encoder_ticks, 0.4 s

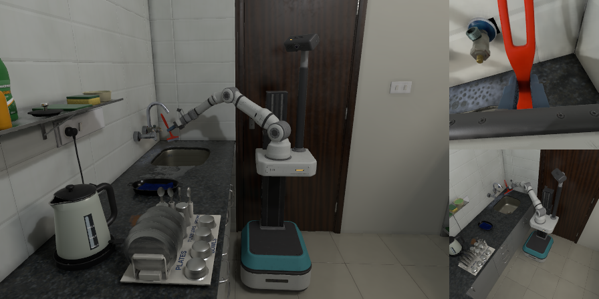R joints 122 55 65 78 27 -84, -310 -771 962, -1 -85 -53, -98 11 -15, 18. Torso joints 468. Base. Camera 1716 -200 1419, -96 -7 -29, -7 100 -2
3438,2675,2790,2935,2353,1092,18,468,0,0,2048

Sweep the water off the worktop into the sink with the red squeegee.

3443,2553,2957,2764,2429,1457,8,468,0,0,2048
